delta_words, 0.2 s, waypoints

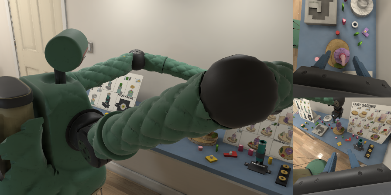R 434 407 933, -8 69 71, 99 0 12, 35. L 358 628 1395, -30 91 27, 69 2 72, 70. Base. Camera 795, 1 36 93, 100 -2 0

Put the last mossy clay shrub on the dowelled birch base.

R right 0 L left 47 up 8 away 29 tipnear 1 cw 3 B500500500
